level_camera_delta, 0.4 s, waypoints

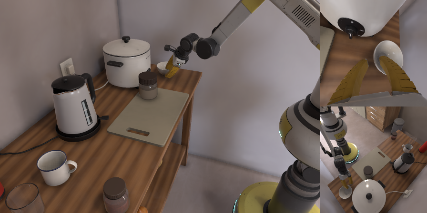R 46 601 1192, -37 82 43, 5 -45 89, 36. Camera 644, 0 57 82, 100 -1 0

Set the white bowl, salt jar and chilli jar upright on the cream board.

R496508505500500500499
